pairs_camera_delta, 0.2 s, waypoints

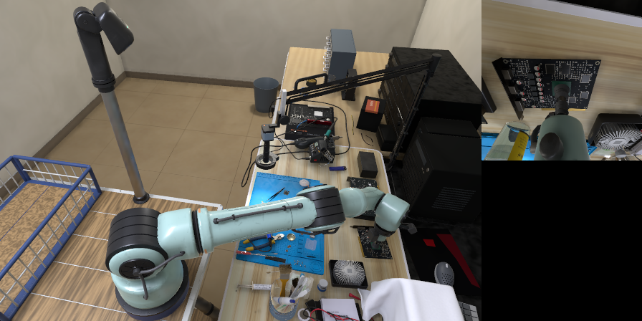R 479 304 1113, 0 75 66, 18 65 -74, 0. Camera 971, -1 -75 -66

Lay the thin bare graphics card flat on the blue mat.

position x=+1 y=-1 z=+0
